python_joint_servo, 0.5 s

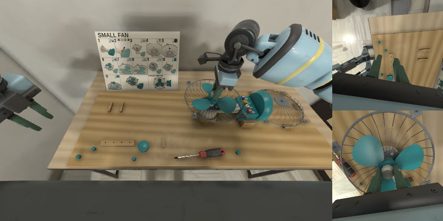R joints 112 39 -76 97 -95 99 155, 536 -198 163, 0 0 -100, 99 -13 0, 28. L joints 115 79 -69 130 100 -103 -55, 370 353 226, 0 0 -100, 96 -29 0, 29. Torso joints 366. Base. Head 0 55. Camera 201 0 516, 58 0 -82, 0 -100 0
right.servo_j([1.954, 0.678, -1.334, 1.700, -1.659, 1.731, 2.707])
right.gripper.move(0.028)
left.servo_j([2.009, 1.370, -1.200, 2.270, 1.749, -1.797, -0.952])
left.gripper.move(0.029)
torso.move(0.366)
base.move(0.000, 0.000, 0.000)
head.move(0.001, 0.954)

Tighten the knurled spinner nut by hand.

right.gripper.move(0.041)
